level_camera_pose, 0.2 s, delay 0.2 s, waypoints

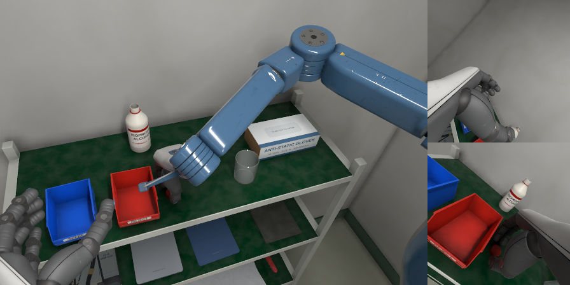R -85 737 547, 0 100 0, -41 0 91, 40, tips 22 38 176, 33 99 177, 9 98 177, -14 57 92, -31 55 84. L -213 444 291, 9 8 99, 100 -2 -9, 103, tips 22 -4 177, 30 -129 178, 6 -129 178, -18 -130 173, -39 -132 153. Camera 763, 4 70 71, 100 -5 0
R479684387500600500459500591040t500500500i500500500m500500500r500500500l500500500 L447611323509508599600498491103t500500500i500500500m500500500r500500500l500500500

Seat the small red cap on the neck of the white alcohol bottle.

R479686387500600500459500591044t499495502m500501501r500500502l501500500 L447611323508508599600498492104i500500499
